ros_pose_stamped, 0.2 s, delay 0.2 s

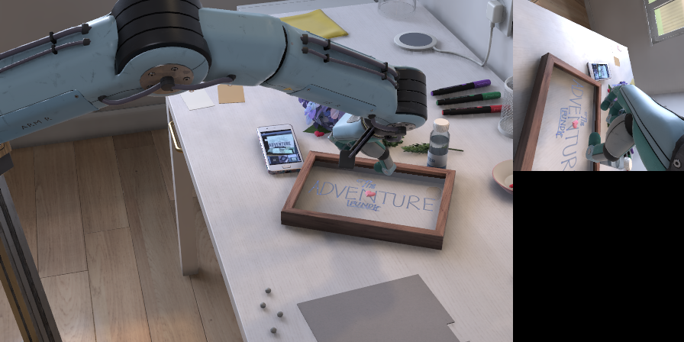R 665 525 87, 12 43 -90, -96 26 0, 27, tips 15 18 107, 16 77 107, 6 44 72, -10 40 63, -22 40 57. Camera 1141 -563 842, -45 71 -55, 85 52 -2
pose: {position: {x: 0.6652, y: 0.5253, z: 0.0871}, orientation: {x: -0.591, y: 0.774, z: 0.137, w: 0.180}}
gripper: {position: 0.0269}
thumb: {thumb_x: 0.0153, thumb_y: 0.0183, thumb_z: 0.1074}
index: {index_x: 0.0161, index_y: 0.0767, index_z: 0.1072}
middle: {middle_x: 0.0064, middle_y: 0.0438, middle_z: 0.0717}
ring: {ring_x: -0.0096, ring_y: 0.0403, ring_z: 0.0631}
little: {little_x: -0.0220, little_y: 0.0398, little_z: 0.0565}

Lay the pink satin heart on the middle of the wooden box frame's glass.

pose: {position: {x: 0.6608, y: 0.5115, z: 0.1139}, orientation: {x: -0.592, y: 0.774, z: 0.138, w: 0.178}}
gripper: {position: 0.0297}
thumb: {thumb_x: 0.0163, thumb_y: 0.0163, thumb_z: 0.1064}
index: {index_x: 0.0156, index_y: 0.0780, index_z: 0.1071}
middle: {middle_x: 0.0064, middle_y: 0.0439, middle_z: 0.0731}
ring: {ring_x: -0.0096, ring_y: 0.0400, ring_z: 0.0664}
little: {little_x: -0.0208, little_y: 0.0397, little_z: 0.0589}
